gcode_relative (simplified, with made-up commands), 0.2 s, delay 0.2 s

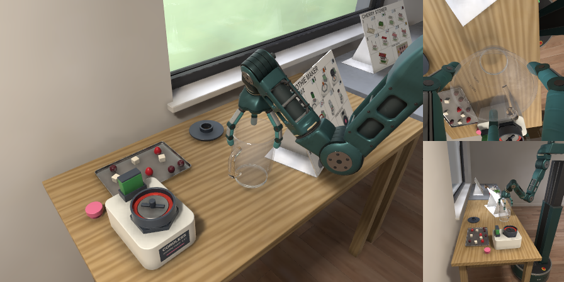R 438 74 203, 0 0 -100, -69 72 -1, 124, tips 0 -70 154, 61 36 153, -60 35 153. Base. Camera -83 641 742, 63 -50 -59, -63 -77 -2

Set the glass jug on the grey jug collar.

G91 G1 X38.7 Y30.5 Z-1.5 A0.4 B-0.2 C-7.9 S108.6
